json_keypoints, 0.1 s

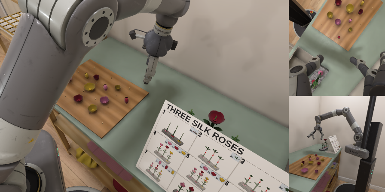R 557 270 245, -17 12 -98, 51 86 2, 82, tips 0 -54 176, 30 125 156, 0 51 178, -30 123 159. Camera 268 -271 764, 31 60 -74, 91 -42 3
{"arm": {"points": [577.7, 255.3, 362.3, 531.3, 225.7, 244.1, 582.8, 313.6, 245.8], "thumb": [0.0, -53.8, 175.7], "index": [30.3, 124.7, 156.5], "middle": [0.0, 51.4, 177.7], "ring": [-30.3, 122.7, 158.9]}}

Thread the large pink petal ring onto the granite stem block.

{"arm": {"points": [548.3, 295.8, 348.9, 501.9, 266.5, 230.6, 553.5, 354.6, 232.7], "thumb": [0.0, -54.2, 175.7], "index": [30.3, 124.0, 156.8], "middle": [0.0, 51.7, 177.7], "ring": [-30.3, 125.1, 156.8]}}
